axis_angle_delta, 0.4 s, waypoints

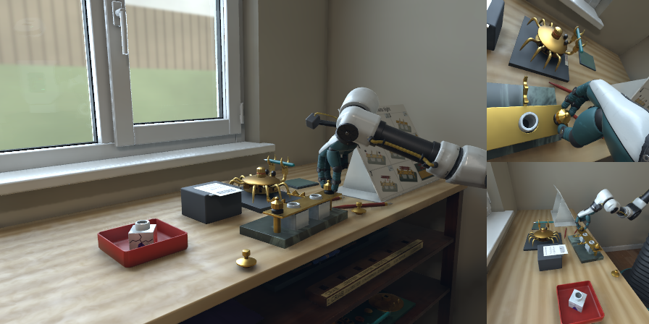R 506 -443 86, 0 0 -100, 54 -84 0, 24, tips 13 27 124, 23 70 126, 5 62 123, -10 43 56, -22 41 51. Base. Camera 383 517 317, 34 -92 -18, -94 -34 -2

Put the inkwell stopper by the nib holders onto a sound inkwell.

position: 0.0 0.1 0.5; rotation: 0.68 0.67 -0.30 0.1; gripper: 2.8; thumb: 0.1 0.0 0.0; index: 0.0 -0.3 0.0; middle: 0.1 0.6 0.2; ring: 0.0 -0.2 1.0; little: 0.1 -0.2 0.8
base: 0.0 0.0 0.0
